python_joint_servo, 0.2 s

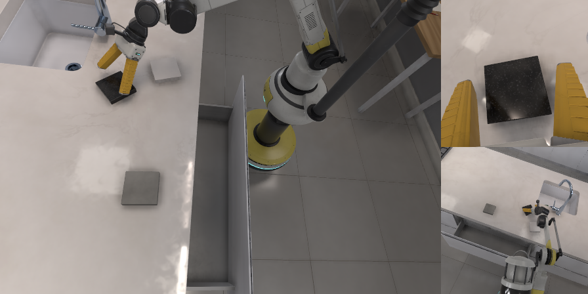R joints -10 42 112 25 56 141, 818 237 449, 49 44 -75, 67 -74 0, 111. Torso joints 16. Camera 535 779 1127, -13 -43 -90, -99 -2 15
arm.servo_j([-0.183, 0.739, 1.962, 0.432, 0.973, 2.457])
arm.gripper.move(0.111)
torso.move(0.016)

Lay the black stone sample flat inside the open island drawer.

arm.servo_j([-0.196, 0.774, 1.989, 0.423, 0.969, 2.471])
